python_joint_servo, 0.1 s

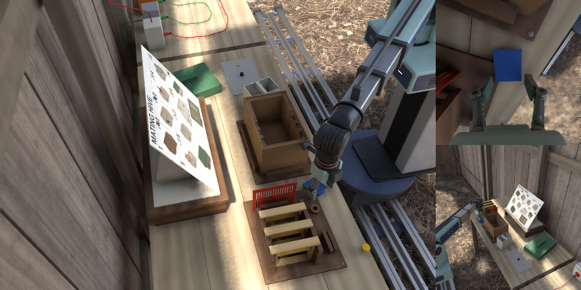R joints -44 86 123 120 1 -86 112, 554 488 27, -1 2 -100, -93 -37 1, 63. Torso joints 638. Camera 919 1073 987, -7 -66 -75, -98 18 -7
arm.servo_j([-0.762, 1.495, 0.123, 0.120, 0.022, -1.493, 1.949])
arm.gripper.move(0.063)
torso.move(0.638)

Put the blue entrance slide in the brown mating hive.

arm.servo_j([-0.761, 1.495, 0.123, 0.120, 0.024, -1.494, 1.948])
arm.gripper.move(0.042)
